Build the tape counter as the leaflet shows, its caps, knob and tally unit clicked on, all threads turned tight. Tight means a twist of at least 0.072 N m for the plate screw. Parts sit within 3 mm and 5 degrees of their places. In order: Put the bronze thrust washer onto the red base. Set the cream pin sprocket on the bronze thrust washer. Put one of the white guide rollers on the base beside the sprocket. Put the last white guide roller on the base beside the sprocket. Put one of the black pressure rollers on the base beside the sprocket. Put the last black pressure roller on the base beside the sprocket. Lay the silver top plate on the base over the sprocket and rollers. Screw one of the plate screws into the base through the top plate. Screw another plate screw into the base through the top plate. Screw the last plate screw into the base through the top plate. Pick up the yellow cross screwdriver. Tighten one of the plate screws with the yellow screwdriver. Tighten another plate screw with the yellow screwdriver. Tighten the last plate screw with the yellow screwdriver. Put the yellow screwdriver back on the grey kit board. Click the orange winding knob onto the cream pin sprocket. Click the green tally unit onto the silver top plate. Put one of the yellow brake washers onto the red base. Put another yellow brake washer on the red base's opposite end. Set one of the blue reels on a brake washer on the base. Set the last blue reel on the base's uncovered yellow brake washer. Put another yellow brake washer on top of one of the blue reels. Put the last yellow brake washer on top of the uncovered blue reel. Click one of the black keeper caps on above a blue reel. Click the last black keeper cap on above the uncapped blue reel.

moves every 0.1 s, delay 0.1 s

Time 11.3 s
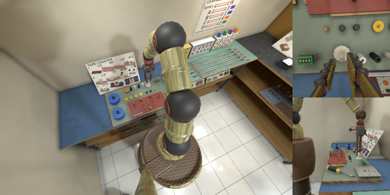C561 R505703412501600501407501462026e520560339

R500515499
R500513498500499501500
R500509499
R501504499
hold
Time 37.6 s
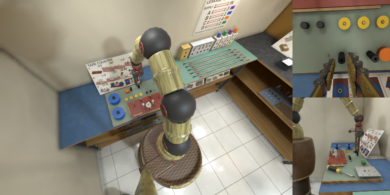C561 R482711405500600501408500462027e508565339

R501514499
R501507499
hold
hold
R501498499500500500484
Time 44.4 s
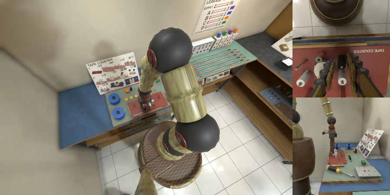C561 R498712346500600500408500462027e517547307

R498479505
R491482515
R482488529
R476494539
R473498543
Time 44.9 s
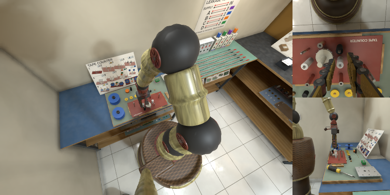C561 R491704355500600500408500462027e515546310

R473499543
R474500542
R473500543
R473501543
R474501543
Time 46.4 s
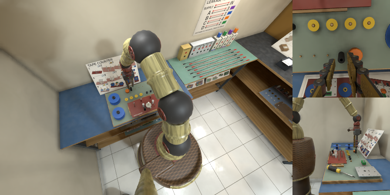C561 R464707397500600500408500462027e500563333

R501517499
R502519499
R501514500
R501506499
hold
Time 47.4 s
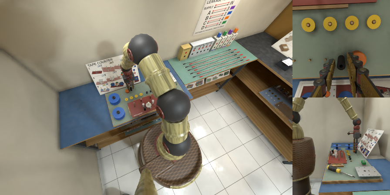C561 R464715397500600500408500462027e498568336

hold
hold
hold
hold
hold
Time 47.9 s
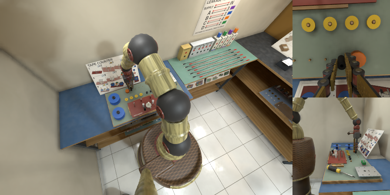C561 R464715397500600500408500462016e498568336

R501498500500500500493
hold
hold
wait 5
R502498499
hold
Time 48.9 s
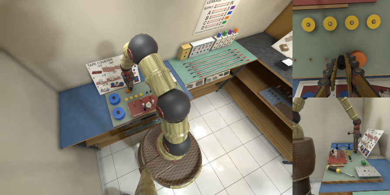C561 R464715397500600500408500462016e498568336

hold
hold
R501493500
R502487500
R505483497
R509483493
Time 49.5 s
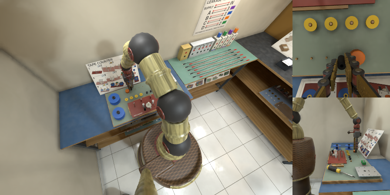C561 R465711397500600500408500462015e500565334

R519483485
R530484477
R537486471500500500504
R540488468
R541490468
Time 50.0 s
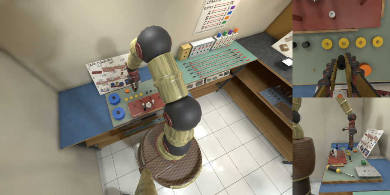C561 R480704385499600501408500462015e510554324

R540490468
R540490468
R540490468
R540490467
R540490468499500499500
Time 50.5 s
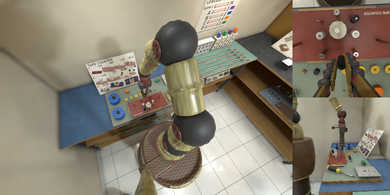C561 R502699367499600501408500462016e522544310

R538492470
R534495473
R526501479
R518505485
R510504493
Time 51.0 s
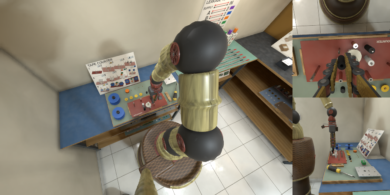C561 R517699355500600500408500462016e529541302

hold
hold
hold
hold
hold
R501501499499500501500
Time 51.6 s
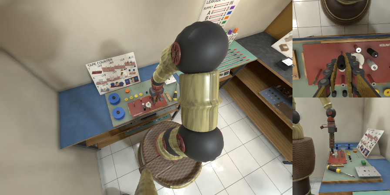C561 R518699355500600500408500462016e529541302

R501503499499500502500
R501505499499500502500
R501506499
R501511499
R501517499
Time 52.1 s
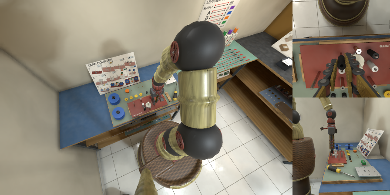C561 R518703355498600498408498461016e529543306

R501520499
R501519499
R501515498
R501510499
hold
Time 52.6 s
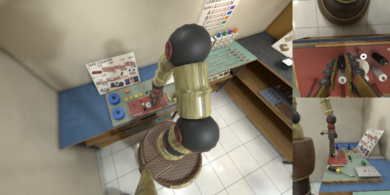C561 R518713354498600499408498462016e528548314

R501500499
hold
hold
R501499499500500500511
hold
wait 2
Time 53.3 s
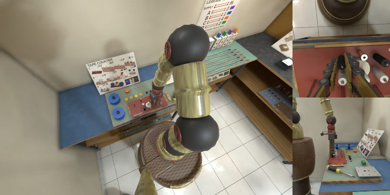C561 R518713354498600499408498462019e528549314

hold
hold
R500492499
R500482499
R501473500500500500540
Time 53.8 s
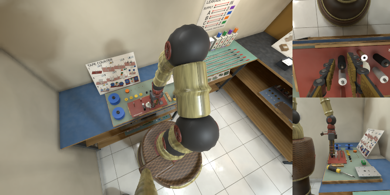C561 R518711354498600499408498462027e528547311

R502467501500500500540
R506467510500500500540
R512472525500500500540
R518481538500500500540
R523493544500500499540
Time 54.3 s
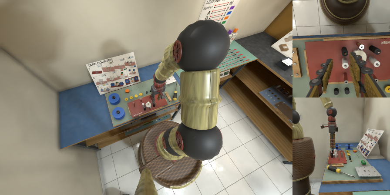C561 R522696362498600500408498461045e532541306

R525501545500500499540
R524504545500500499540
R524505545501500499540
R524505545501500499540
R523505544501500499540
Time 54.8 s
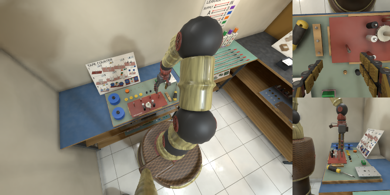C561 R535697386499600498408498461090e537549322

R523505545502501499534
R523505545
R523504545
R523505544
R522506544
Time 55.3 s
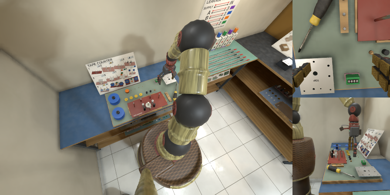C561 R547700412499600499408499462128e542560339

R521512542
R519519538502499499500
R514524528
R508525515
R503518505
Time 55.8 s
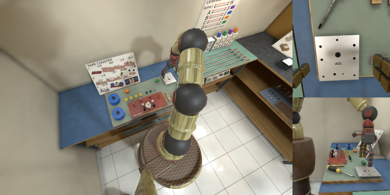C561 R557710431499600499408499461128e547575352

R500507499
R499499498
hold
hold
hold
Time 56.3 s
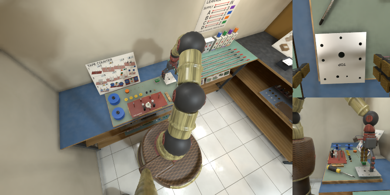C561 R558714432500600500408500461128e547576353

hold
R498499498
hold
hold
hold
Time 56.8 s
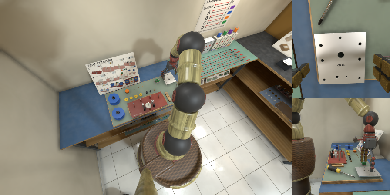C561 R557714432500600500408500461128e547576353

R499509499
R499519499
R499521498
R500514499
R500506498
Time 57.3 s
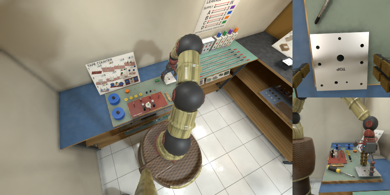C561 R557722432500600500408500461128e547581356

hold
hold
R500498499500500499460
R500498499500500499460
R499498499500500500460
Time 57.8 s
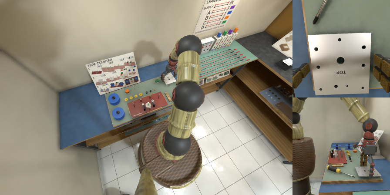C561 R557723432500600500408501461128e547581357

hold
hold
hold
R500498499500500500460
R500498499500500500460
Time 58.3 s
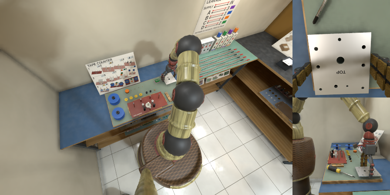C561 R557723432500600500408500461116e547581356

R500498499500500500490
R500498499500500500490
R499498499501500500490
hold
hold
hold
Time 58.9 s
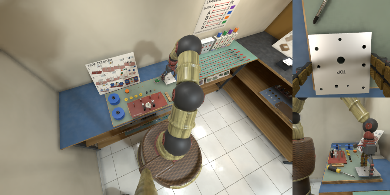C561 R557723432500600500408500461115e547581356

hold
R500496498
R500492498500501500500
R500485499
R499478498500500500500
R495468493
R490460487
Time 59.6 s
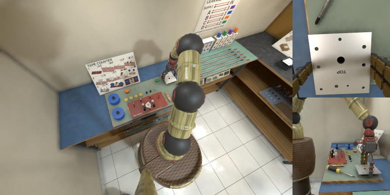C561 R557717431500600500408500462115e546575352

R483462477
R477470467
R472482461
R470490458
R469495458
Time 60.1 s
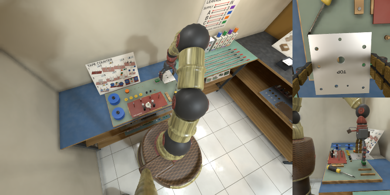C561 R545702416501600501408501462115e539559338

R470495458
R470495457
R470495457
R469495458
R469496457
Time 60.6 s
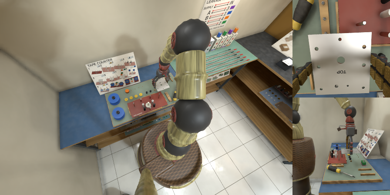C561 R529700394501600501408501462115e532550324

R470495457
R470495458
R470496459
R471498460
R474502463
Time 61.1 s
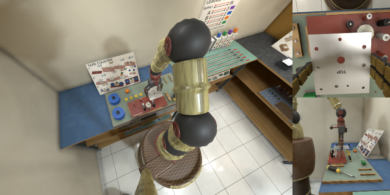C561 R513699371501600501408501462115e525545311

R478507467499499501500
R485514477
R492517487
R497511495
hold
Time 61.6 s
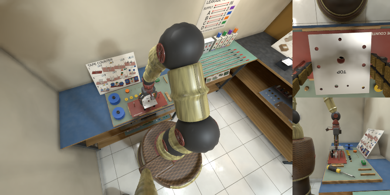C561 R504706359500600500408501461115e521546311

hold
hold
hold
hold
hold
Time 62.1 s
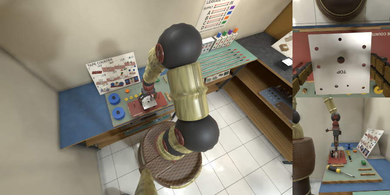C561 R504706359500600500408500461115e521546310

R501498500
hold
hold
R502501499
R502503499500501500500
R501504499
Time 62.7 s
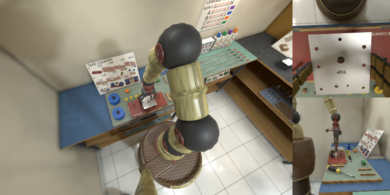C561 R504707359500600500408500461115e521547311

R500504499
R501505499
R501506499
R501506499
R501505499
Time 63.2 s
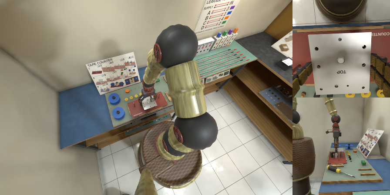C561 R504711359500600500408500462115e520549314

hold
hold
R501498499
hold
hold
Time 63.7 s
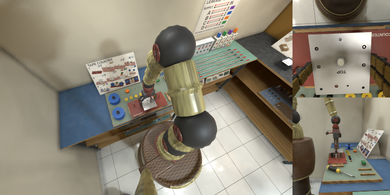C561 R504712359500600500408500462115e520550315

hold
R501499500500500500513
hold
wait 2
R500498499
hold
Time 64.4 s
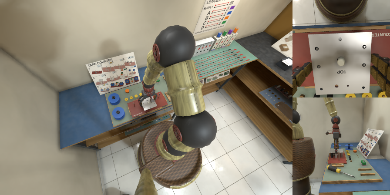C561 R504712359500600500408500462127e520550315

R501492499
R501481499
R505473501500500500460
R512472501500499500460
R525480505500499500460
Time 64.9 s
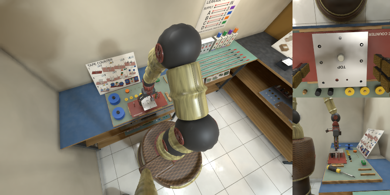C561 R506704359500600501408500462128e524544308

R541493510499498500500
R552503513499498499460
R555508514500498499460
R554510512500497499460
R554510511501497499460
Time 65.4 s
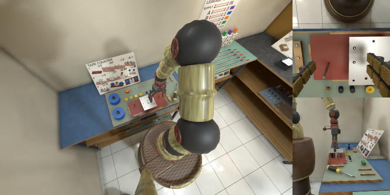C561 R529703365499600500409499458098e535545312

R553512511501498498460
R550515511500498498460
R540518509500498498460
R525520505501499499460
R511515501501500499460
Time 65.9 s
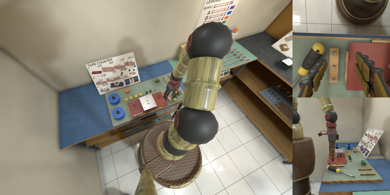C561 R553712371499600500411499454052e546552322

R503506499501500498467
hold
R499499498
R500499498500500500500
hold
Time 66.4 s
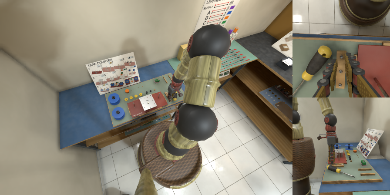C561 R555715372500600501411501454015e546553323

hold
R499505499
R499511498
R500511498
R501507500
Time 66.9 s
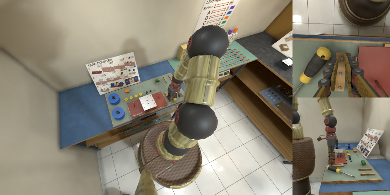C561 R555718371500600500411500454015e547556326

hold
hold
R499500498500500500492
hold
hold
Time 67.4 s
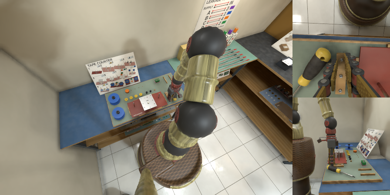C561 R555719372500600500411500454015e547557327

hold
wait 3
R500499499500500500497
hold
hold
hold
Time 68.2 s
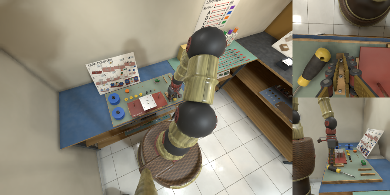C561 R555720372500600500411500454008e547557327

hold
hold
R500491498
R499484498
R496480497
R491481495500498500500
